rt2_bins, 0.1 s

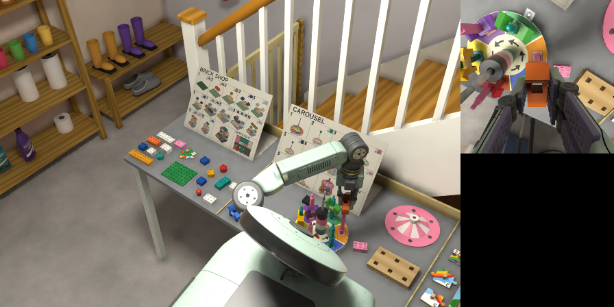R 682 77 200, 0 0 -100, 41 -91 0, 23. Base. Camera -407 -286 1448, 59 45 -67, 56 -82 -6

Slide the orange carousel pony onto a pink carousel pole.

0 128 128 124 128 128 128 222 128 128 128
